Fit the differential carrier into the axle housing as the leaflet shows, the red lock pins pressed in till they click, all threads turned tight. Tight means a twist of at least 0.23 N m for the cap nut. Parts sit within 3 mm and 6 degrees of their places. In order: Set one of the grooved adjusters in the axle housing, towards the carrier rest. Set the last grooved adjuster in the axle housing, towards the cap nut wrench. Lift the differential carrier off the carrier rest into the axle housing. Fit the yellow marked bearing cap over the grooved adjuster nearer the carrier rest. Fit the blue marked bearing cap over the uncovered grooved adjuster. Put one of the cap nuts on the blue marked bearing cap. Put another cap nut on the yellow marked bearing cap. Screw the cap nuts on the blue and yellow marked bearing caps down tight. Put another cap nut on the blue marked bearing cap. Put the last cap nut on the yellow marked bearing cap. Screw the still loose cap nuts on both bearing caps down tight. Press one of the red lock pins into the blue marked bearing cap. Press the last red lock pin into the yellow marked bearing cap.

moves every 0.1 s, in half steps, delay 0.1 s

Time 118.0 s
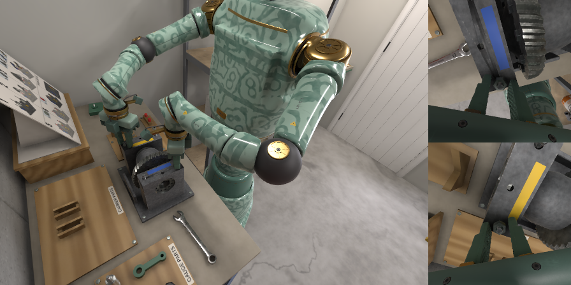C543 R433634376500600500599500489027e438577448 L481633357500600500471500596027e536571311

R500498500500380502500 L500498502500380498500
R502500500500380500500 L500498502500380498500
R500500500500380500500 L502500500500380500500e496490499
R500498500500378502500 L502498500498380500500
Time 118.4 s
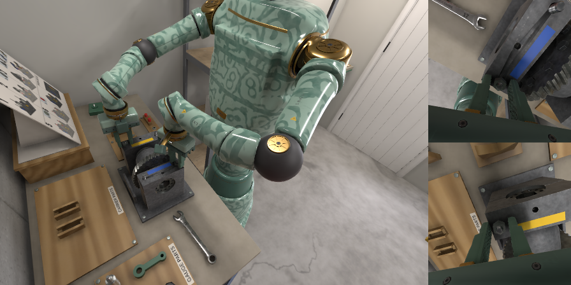C543 R433634376501600500572500569027e439579448 L481633358500600500408500539027e535568310

R500498500500380502500 L502498500498380498500
R500500500500380500500 L500498500500378500500
R500500502500380500500e508516500 L500500500500378500500
R502498500498380500500 L500500500500380500500
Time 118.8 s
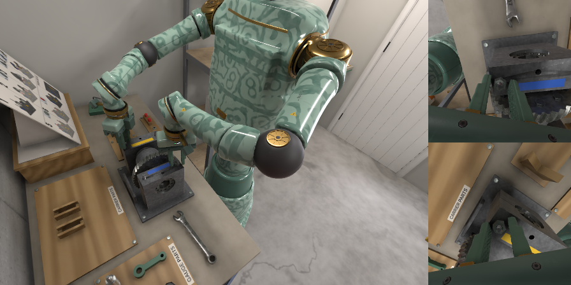C543 R433634376500600501493499600027e440581448 L481633357500600500411500454027e534565310

R502500500498380500500 L500500502500380498500
R502500500500380502500 L500498502500380500500
R500500500500378502500 L502498500500380500500
R500498500500378500500 L502498500500380500500
